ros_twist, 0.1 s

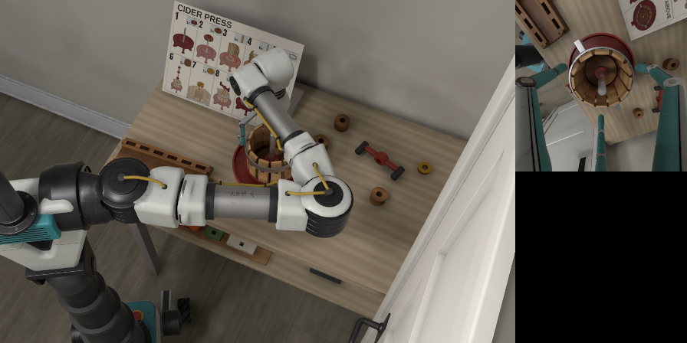R 314 -537 222, 0 -1 -100, 3 -100 1, 147, tips 0 -79 200, 69 40 200, -70 40 200. Base. Camera -576 -401 1595, 50 -5 -87, -12 -99 -1

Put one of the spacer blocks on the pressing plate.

twist: {linear: {x: 0.025, y: -0.049, z: 0.123}, angular: {x: 0.00, y: -0.01, z: -0.08}}
gripper: {position: 0.128}
thumb: {thumb_x: 0.000, thumb_y: 0.046, thumb_z: 0.000}
index: {index_x: -0.035, index_y: -0.020, index_z: -0.001}
middle: {middle_x: 0.037, middle_y: -0.024, middle_z: 0.000}
cmd_vel: {linear: {x: 0.000, y: 0.000}, angular: {z: 0.00}}
